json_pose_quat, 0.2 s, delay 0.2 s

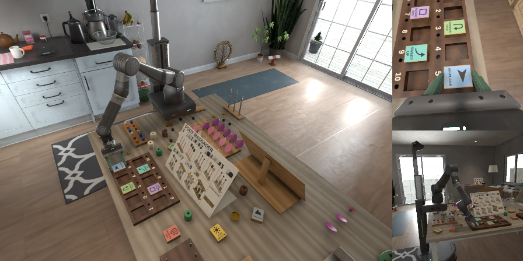R 373 -536 52, 56 0 -83, 0 -100 0, 67. Base. Camera 1301 -629 1042, -63 42 -65, 53 84 3
{"arm": {"position": [0.373, -0.536, 0.052], "rotation": [0.001, -0.957, 0.000, -0.290], "gripper": 0.067}, "base": [0.000, 0.000, 0.000]}

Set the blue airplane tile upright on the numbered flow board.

{"arm": {"position": [0.373, -0.536, 0.041], "rotation": [0.001, -0.957, 0.001, -0.290], "gripper": 0.056}}
